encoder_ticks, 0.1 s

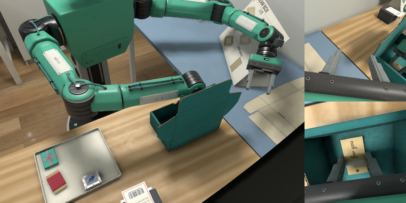R joints 89 3 -93 74 91 -77 -10, 616 130 818, 2 17 -99, 99 -15 0, 44. L joints 76 58 -64 83 118 -53 -45, 740 306 982, 48 -73 -48, -84 -54 -3, 59. Torso joints 495. Base. Camera 1005 -370 1585, -54 40 -74, 59 81 1
3060,2082,991,2895,3088,1171,1930,44,2914,2705,1317,2997,3391,1448,1541,59,495,0,0,2048

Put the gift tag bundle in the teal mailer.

3059,2081,991,2895,3088,1171,1930,60,2914,2704,1316,2996,3391,1448,1541,60,495,0,0,2048
